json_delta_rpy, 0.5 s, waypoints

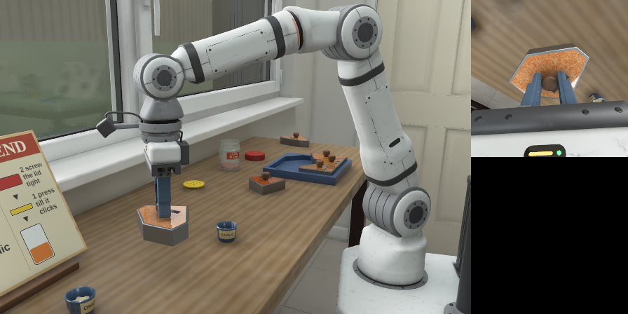R 473 327 140, 0 0 -100, 54 -84 0, 23. Base. Camera 166 983 415, 25 -93 -25, -96 -26 1

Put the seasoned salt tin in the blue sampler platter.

{"arm": {"position": {"x": -0.3, "y": -0.2, "z": 0.5}, "rotation": {"roll": 0.0, "pitch": 0.0, "yaw": 0.1}, "grip": 0.11}, "base": {"forward": -9.7, "left": 1.2, "turn_left": -1.6}}
